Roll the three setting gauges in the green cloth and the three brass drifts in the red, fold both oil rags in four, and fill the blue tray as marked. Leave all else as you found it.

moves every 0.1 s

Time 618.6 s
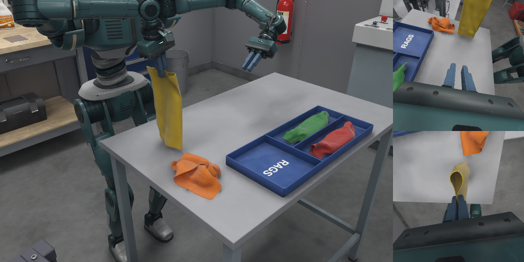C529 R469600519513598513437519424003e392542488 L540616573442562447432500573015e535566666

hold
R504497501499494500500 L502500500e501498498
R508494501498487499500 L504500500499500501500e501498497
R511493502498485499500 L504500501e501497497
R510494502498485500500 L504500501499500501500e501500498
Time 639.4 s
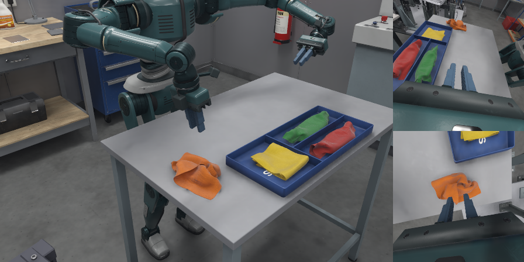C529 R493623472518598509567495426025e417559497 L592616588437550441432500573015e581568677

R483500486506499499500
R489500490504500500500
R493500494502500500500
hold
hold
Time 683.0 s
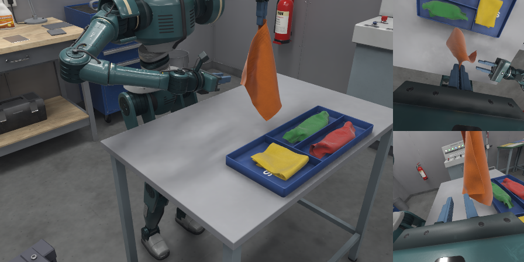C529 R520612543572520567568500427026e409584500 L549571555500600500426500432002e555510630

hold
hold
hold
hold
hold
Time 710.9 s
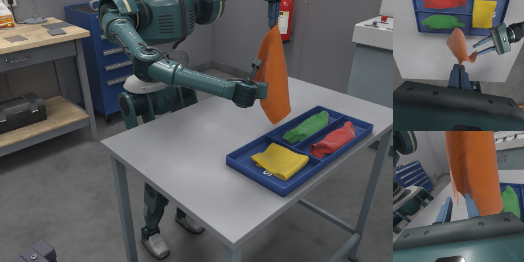C529 R542615533525526593597500474031e460586508 L558571550500600500416500446002e558515625

hold
hold
hold
hold
R499500502500500500492
R499500504
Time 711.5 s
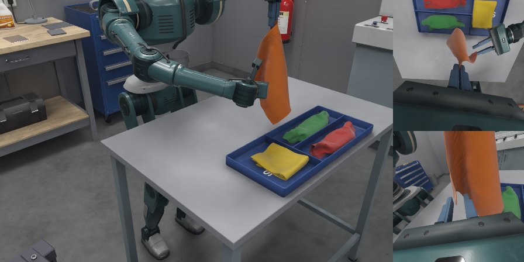C529 R542615534525526593597500474023e460586508 L558571550500600500416500446002e558515625

R499500503500500500492
hold
R500500500500500501492
hold
R500500501500500500497
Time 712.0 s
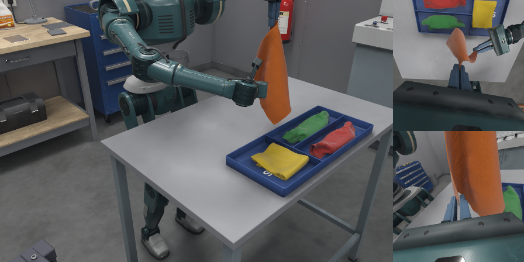C529 R542615535525526593597500474004e459586508 L558571550500600500416500446002e558515625

hold
R500500500500500500497
hold
hold
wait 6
R499500499499501500500 L499500500500501500500
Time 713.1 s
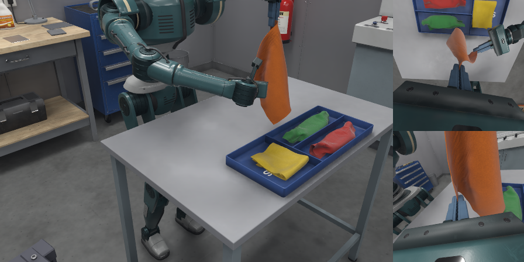C529 R542615535525526593597500474002e459586508 L558571550500600500416500446002e558515625

R496500497498502501500 L498500500500503500500
R492499495495503502500 L496500500500507500500
R489498492493504502500 L494500500500510500500
R485497490492505503500 L491500499500512500500
R483498489491506504500 L490500499500514500500
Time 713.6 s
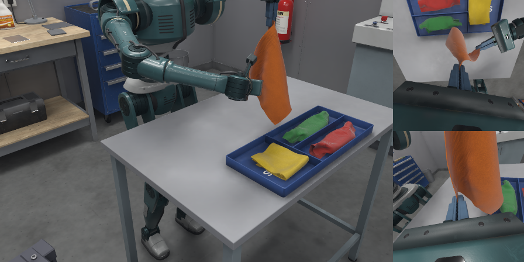C529 R538614532529536589595501468002e451582503 L556571549500600500409500458002e558516625

R481497488490506504500 L489501498500515500500
R481496488490506503500 L488501498500515500500e497499497
R480495488490506504500 L487500498500515500500
R479495488490506504500 L487500498500515500500
R478495487490506505500 L487501498500515500500
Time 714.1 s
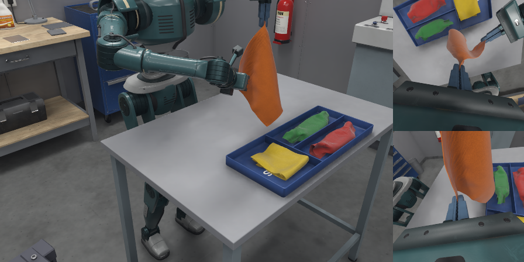C529 R528612526536553577591500458002e436574498 L550571548500600500401500484002e558516623

R476495486490506506500 L486502497500515500500
R475494486489505507500 L485503496500515500500
R475493485489505506500e474477500 L484504496500515500500
R474492485490506506500 L484505495500515500500
R473492486490506507500 L483506495500515500500
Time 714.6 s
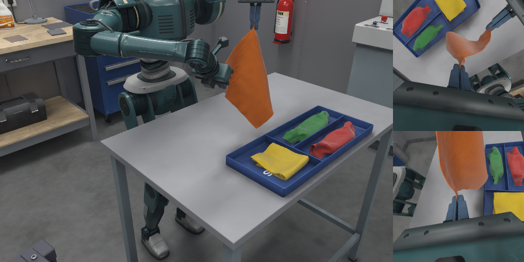C529 R515609518537570561586500448002e422564497 L542573546500600500401500511002e557517620

R473492486490506507500 L482506495500515500500
R473491486490505507500 L482506495500515500500
R472491486490505508500 L482507496500515500500
R472490487489505508500 L482507496500514500500
R472490487490505508500 L481507495499513500500
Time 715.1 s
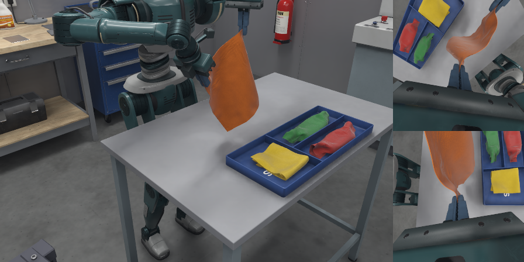C529 R501604511533584543580500440002e409557499 L533577544500600500407499537002e555519615

R472489488490505509500 L480508495499513500500
R472489488490505509500 L480509495500513500500e492501490
R473488488490505509500 L480510496500512500500
R472488488490504509500 L480510496500512500500
R473487489490504509500 L480510496500512500500
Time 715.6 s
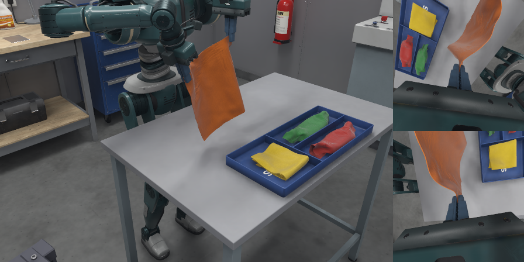C529 R486598504522594524574500433002e401552502 L522581541500600500418500557002e552520610

R473486490490504510500e490489506 L480510495500510500500
R474486490490504510500 L479511495500509500500
R476486491490503510500 L480511496500508500500
R478487492491503510500 L482511496500507500500
R482488494493502508500 L485509496500506500500
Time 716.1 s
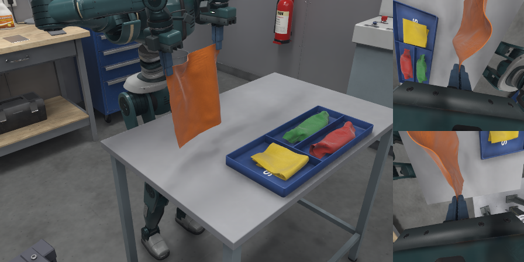C529 R473591499507600506570499428002e397548504 L512587538500600500428500569002e548522604

R486491496495502506500 L488507497500505500500
R491494497496501504500 L492504498500503500500
R494496498498501503500 L495503499500502500500
hold
hold
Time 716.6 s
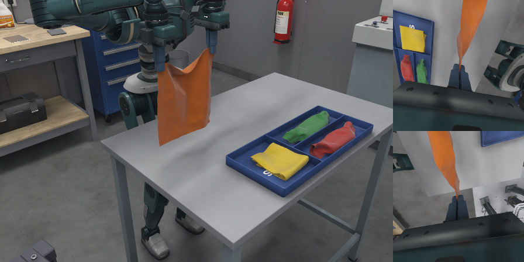C529 R469588498500600500568500427002e396547505 L508589537500600500432500573002e546523601

hold
hold
hold
hold
hold
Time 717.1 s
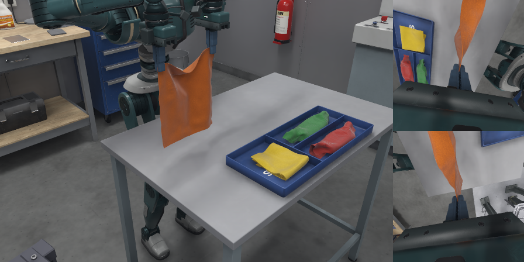C529 R469588498500600500568500427002e396547505 L508589537500600500432500573002e546523601

hold
hold
hold
hold
hold
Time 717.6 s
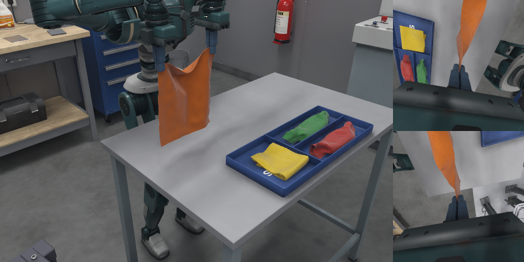C529 R469588498500600500568500427002e396547505 L508589537500600500432500573002e546523601

hold
hold
hold
hold
hold
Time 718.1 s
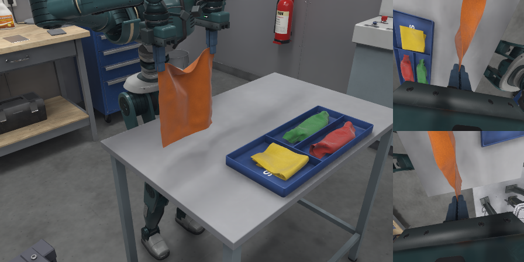C529 R469588498500600500568500427002e396547505 L508589537500600500432500573002e546523601

hold
hold
hold
hold
hold
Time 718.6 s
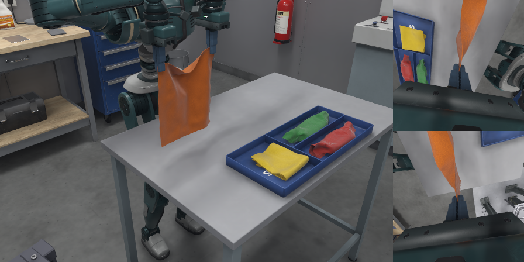C529 R469588498500600500568500427002e396547505 L508589537500600500432500573002e546523601

hold
hold
hold
hold
hold
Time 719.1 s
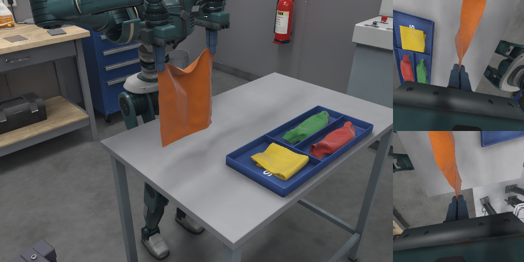C529 R469588498500600500568500427002e396547505 L508589537500600500432500573002e546523601

R498501500499500500500 L498501500
R495501500 L495502501
R490503500 L491503502
R485504500 L487504503
R481505500 L484505503
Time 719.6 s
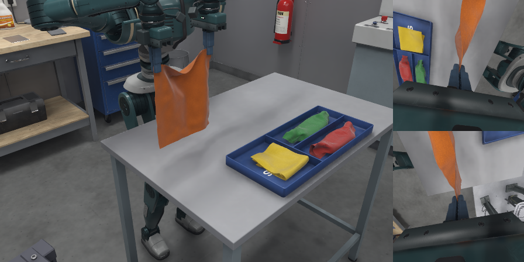C529 R465589498500600499568499427002e392549506 L505590538500600500432500573002e545523600

R479506500 L482506504
R478507500 L482507504
R478506500 L482507504
R478506500 L482507503
R478506501 L481507503
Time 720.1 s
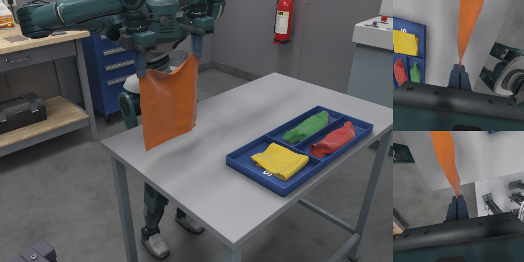C529 R454592498500600499568499427002e382555510 L496594540500600500432500573002e541523598

R478506501 L482507503
R480506500 L483506504
R483505500 L486505503
R486504500 L488504502
R489503500 L490504502
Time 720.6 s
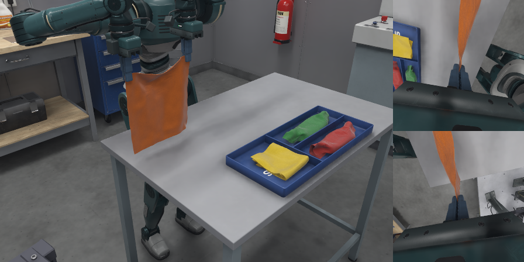C529 R444595498500600500568499427002e375562514 L488596541500600500432500573002e537523595

R491503500 L492503502
R494502500 L495502501
R496501500 L497501501
hold
hold
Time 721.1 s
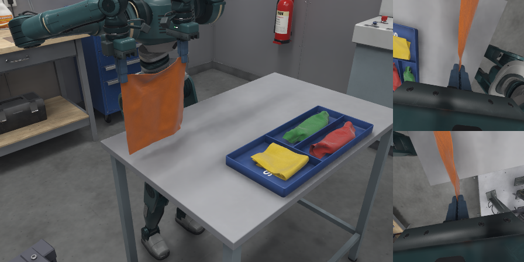C529 R441596498500600500568500427002e372563516 L485597542500600500432500573002e535524594

hold
R500500500
hold
hold
hold
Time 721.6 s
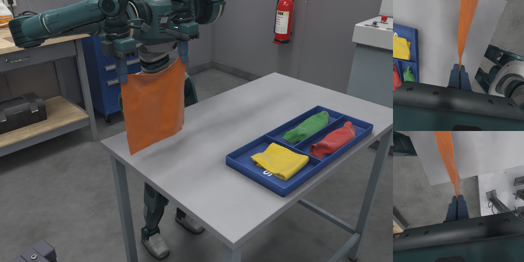C529 R441596498500600500568500427002e372563516 L485597542500600500432500573002e535524594

hold
hold
hold
hold
hold
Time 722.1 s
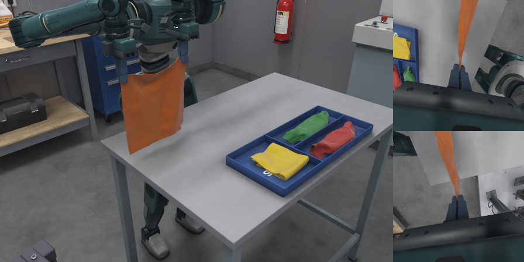C529 R441596498500600500568500427002e372563516 L485597542500600500432500573002e535524594

R501501499 L501501499
R502503498 L502503498
R504507496 L504507495
R505510494 L505510493e499503498
R507511492 L507511491
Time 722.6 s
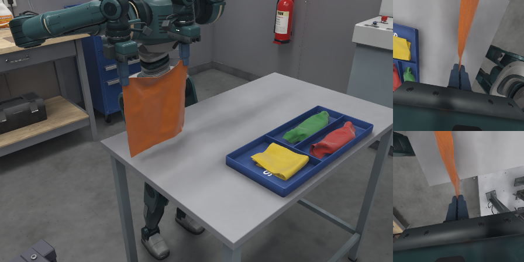C529 R443599496500600500568500427002e373563515 L486600540500600500432499573002e535525593

R508512491 L508511490
R509512490 L509512490499501500500
R509512489 L510512489
R508511488 L509511488
R507510487 L507510487
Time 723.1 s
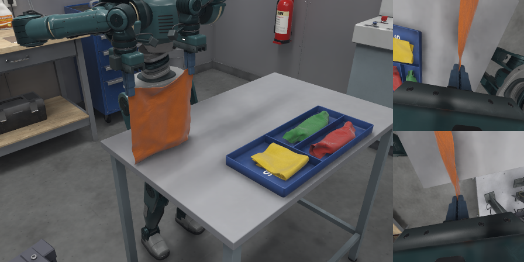C529 R447605491500600500568500427002e377562513 L491606535500600500433500574002e536529591

R506510486 L506510486
R506510485e506494496 L505510485500500499500
R506511485 L505511485499500499500
R506511485499500499500 L505511484
R504513485498500498500 L504512484498500499500
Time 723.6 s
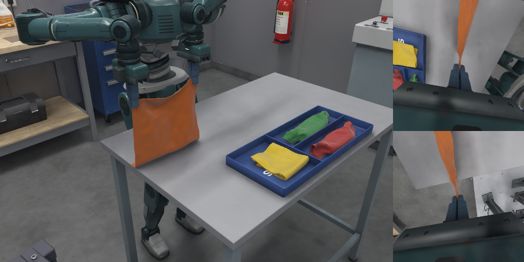C529 R450610483500600499568499427002e381560510 L494612527501600499432501574002e534535587

R503513483498500498500 L504513483498500498500
R503513483498500498500 L503514484498500498500
R504514484 L503514484498500498500
R504514484498500499500 L504514484498500499500
R504515485498500498500 L505514484498500499500e498520492
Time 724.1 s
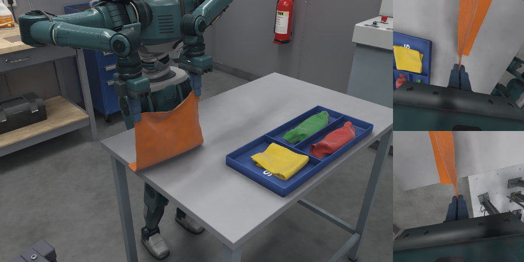C529 R452618475503600497568496427002e383560508 L496619519504600496432505574002e530541583

R506515486498500498500 L506514486498500499500e499520492
R508515488498501498500 L507515488498500498500e499516495
R509514489498500498500 L509515489498500498500e500515496
R509515490498500498500 L509515489498500498500e501518496
R509516490498500499500 L509515489498500498500e501517497
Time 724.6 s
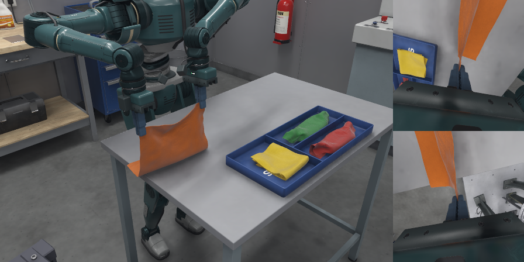C529 R456625469506600493568491427002e387560506 L500627512506600493433509573002e530551580

R509516490498500499500 L509516490498500498500
R509516491498500498500 L510516490498500499500
R509516491 L509516491498500499500e501518497
R509516492499501498500 L509515491498500498500e502519499
R509514492498500498500 L509515492e499516498
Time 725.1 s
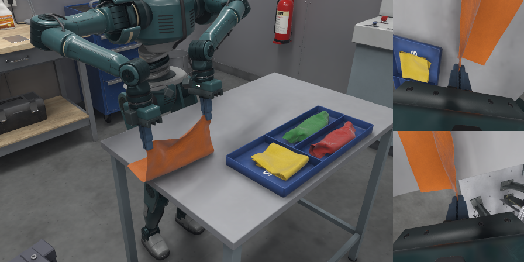C529 R461634464508599491567488427002e393561503 L505635507509599490433513573002e530560578

R506512494 L507512494499500499500e497509498
R505509495499500499500 L505509495499500499500
R503506497 L503506497499500499500
R502503498 L502504498
R501502499
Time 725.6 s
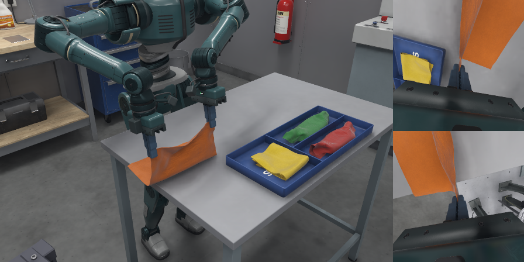C529 R463638461510599489567485427002e395562502 L507639505510599489433515573002e529563578

hold
hold
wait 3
R499501502499500499500 L500501500
R498502503498501499500 L500502501499500499500e504502502
R495503506497501498500 L499503502497501498500e507502502
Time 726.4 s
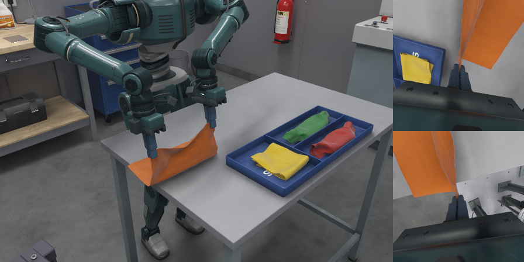C529 R463639462511599488567484427002e395563502 L507640505511599488433516572002e530564578

R494504508496501496500 L499505504496501496500
R492506510495501495500 L498506505495501495500e507500502
R491507511495502495500 L497507506495502495500e508501503
R491508512495502495500 L496508507495502496500e507501502
R491508512495501496500 L496508508495501496500e505501501
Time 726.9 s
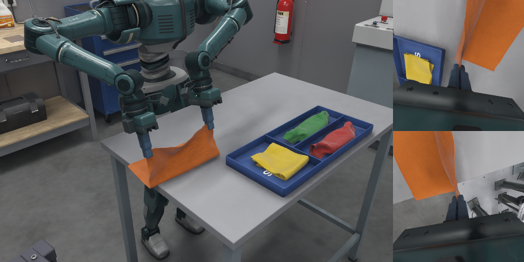C529 R459642467518596479563473428002e385565507 L506643508518596480437527573002e533564579

R491508512496501496500 L494508509495501496500e506504502
R491508512496501496500 L492509510495502496500e506507502
R491508512496501496500 L492509510496501497500e504507501
R491508512495501496500 L493509510496501497500e504507501
R491510512496502496500e491504508 L494509510496501496500e503510501
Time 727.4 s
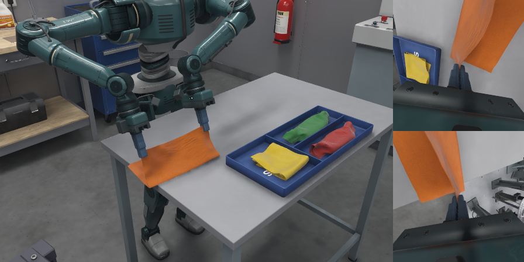C529 R454646473524593471560462429002e376568513 L502647513523593471440537571002e536567580

R491510511496502496500e486506512 L493510510496501496500e502510501
R491509510496501496500 L493510509496501497500e500511500
R491510511496501497500 L493511510496501497500e503515502
R491510511496501497500 L494510509496501497500e501518501
R492511511496501497500 L494511509496501496500e502519503
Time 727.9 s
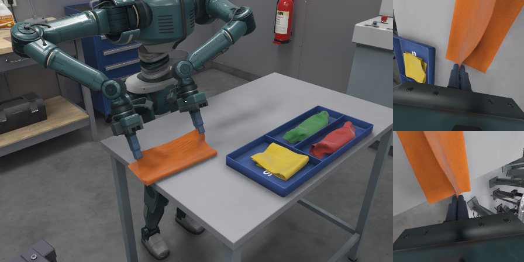C529 R449651479529589464555454431002e369570519 L498652518528589464444546569002e537574580

R491511511497501497500 L494511509496501496500
R491511511497501497500 L493511509496501497500
R491511511497501497500 L493511509496501497500e497514501
R491511511497501498500e495498505 L493511509497501498500e500520503
R492511510497501498500e497497503 L494511509497501498500
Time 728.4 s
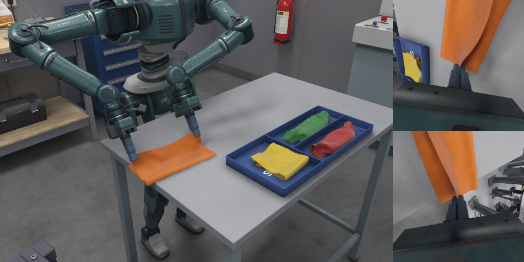C529 R445657484533585458552447433002e366571523 L495658522532585458448553567002e536582581

R493510510497501498500e498498502 L495509508
R494508507 L495508507498501498500
R495507506 L496507505
R497505503 L497505503
R498503502499500499500 L499503502
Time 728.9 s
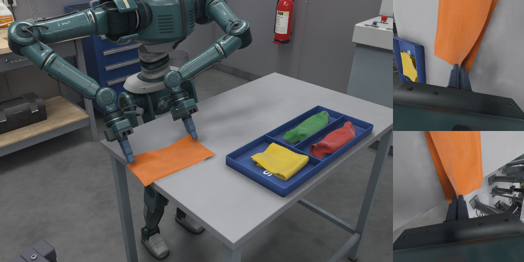C529 R442661488534583455550444434002e365570524 L492662525534583455450556566002e535585581

hold
hold
hold
hold
R500500500500500500513 L500500500500500500513
hold
